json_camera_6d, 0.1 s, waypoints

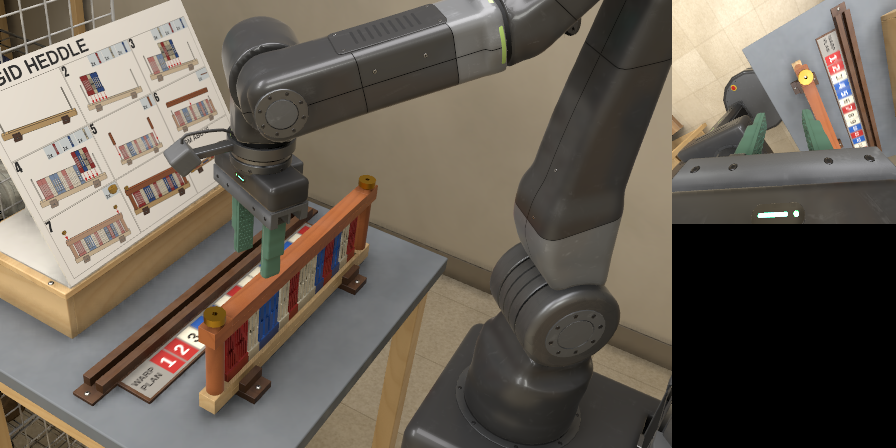R -88 32 839, -9 81 58, -61 -50 61, 44. Base. Camera 801, 9 -81 -58
{"arm": {"position": [-0.088, 0.032, 0.839], "rotation": [-0.785, 0.295, -0.545, -0.613, -0.503, 0.609], "gripper": 0.044}, "base": [0.000, 0.000, 0.000]}

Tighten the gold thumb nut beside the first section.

{"done": true}
